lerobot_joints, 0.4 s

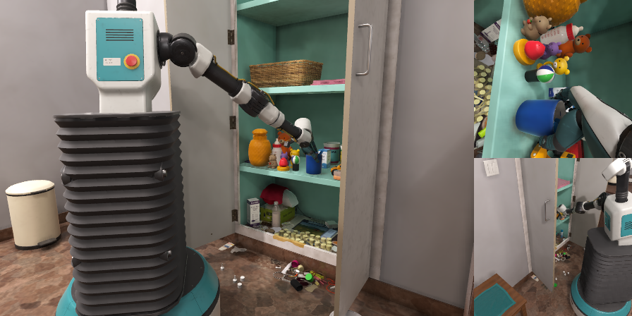R joints 33 52 11 -64 25 58, 409 -789 562, 2 -57 -82, 100 3 0, 71, tips 15 5 124, 21 91 125, 4 91 125, -12 87 121, -27 86 110. Torso joints 160. Camera -1030 -253 860, 98 -10 -19, -11 -99 -2
{"j1.pos": 33.5, "j2.pos": 52.3, "j3.pos": 11.0, "j4.pos": -64.1, "j5.pos": 25.4, "j6.pos": 57.6, "grip.pos": 74, "thumb_x.pos": 14.9, "thumb_y.pos": 5.0, "thumb_z.pos": 124.2, "index_x.pos": 20.7, "index_y.pos": 91.4, "index_z.pos": 125.2, "middle_x.pos": 4.2, "middle_y.pos": 91.3, "middle_z.pos": 125.3, "ring_x.pos": -12.2, "ring_y.pos": 87.0, "ring_z.pos": 121.4, "little_x.pos": -27.1, "little_y.pos": 86.3, "little_z.pos": 110.1, "t1.pos": 159.8}

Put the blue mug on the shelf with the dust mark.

{"j1.pos": 34.6, "j2.pos": 52.0, "j3.pos": 9.6, "j4.pos": -63.7, "j5.pos": 25.7, "j6.pos": 56.1, "grip.pos": 73, "thumb_x.pos": 15.4, "thumb_y.pos": 3.9, "thumb_z.pos": 124.3, "index_x.pos": 20.8, "index_y.pos": 92.5, "index_z.pos": 125.7, "middle_x.pos": 4.1, "middle_y.pos": 91.8, "middle_z.pos": 125.3, "ring_x.pos": -12.2, "ring_y.pos": 87.6, "ring_z.pos": 121.4, "little_x.pos": -27.1, "little_y.pos": 87.3, "little_z.pos": 110.1, "t1.pos": 159.7}
